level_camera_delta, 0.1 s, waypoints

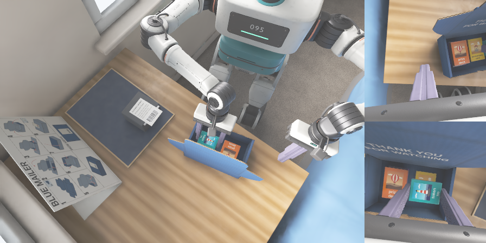R 59 827 251, -9 98 -19, -91 0 41, 69. L 297 771 169, -26 95 -15, -88 -17 44, 0. Base. Camera 932, -4 93 37, 100 5 0

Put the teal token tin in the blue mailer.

R501537500500500500496 L501500500500500499500 B499500500
